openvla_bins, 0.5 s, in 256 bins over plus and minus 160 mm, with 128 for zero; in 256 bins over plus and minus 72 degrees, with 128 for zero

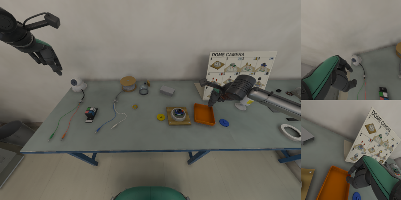R 313 18 525, 1 67 74, 44 -67 60, 0, tips 15 36 124, 16 56 126, 6 44 72, -10 41 64, -22 39 58. L -383 -128 421, 0 67 74, 49 64 -59, 14, tips 15 -26 125, 15 -67 126, 6 -43 75, -10 -40 66, -22 -39 60. Base. Head 0 32. Camera 1177, 0 -68 -74

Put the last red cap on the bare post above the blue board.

40 130 107 128 107 105 1 128 128 128 128 128 128 128 128 128 128 128 128 128 128 128 128 128 128 128 128 128 37 128 128 128 128 128 128 128 128 128 128 128 128 128 128 128 128 128 128 128 128
